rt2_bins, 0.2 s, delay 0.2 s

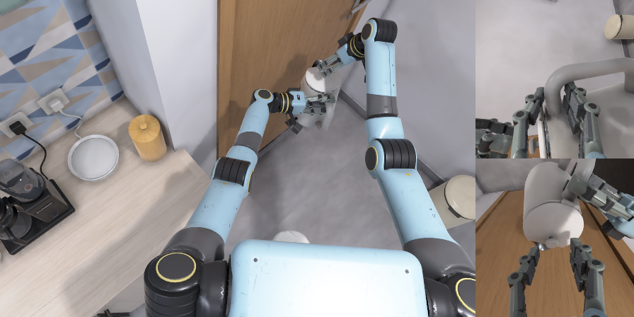R 713 -119 346, 25 25 -94, -63 77 4, 48. L 631 -138 267, 19 -97 -16, 0 16 -99, 29. Camera -2 172 1240, 39 -3 -92, 7 -100 6

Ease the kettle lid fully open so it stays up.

0 133 130 119 126 128 130 150 128 128 128 128 128 128 255
